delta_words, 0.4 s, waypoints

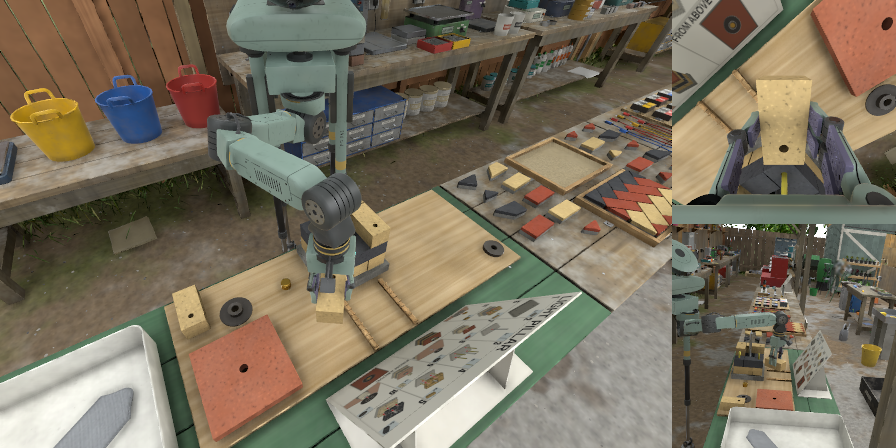R -2 553 361, 0 100 0, -100 0 8, 54. Base. Camera 715, 1 70 71, 100 -1 0

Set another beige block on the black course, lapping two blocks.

R right 11 up 41 away 37 ccw 43 close 10 B500500500
